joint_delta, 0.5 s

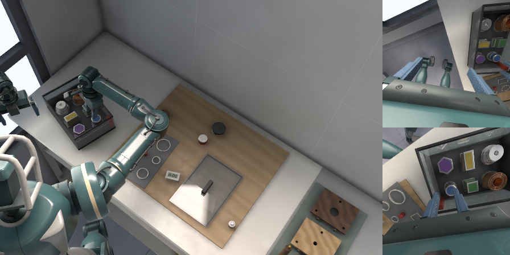R joints 81 60 -74 98 95 -95 -68, 461 -291 929, -4 14 -99, 96 29 1, 34. L joints 108 5 -91 75 -73 95 -109, 463 -42 1028, 0 0 -100, 0 -100 0, 110. Torso joints 336. Base. Camera -528 -288 2386, 46 -21 -86, -36 -93 3

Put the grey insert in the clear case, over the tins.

R454738518689501519448500 B500500500
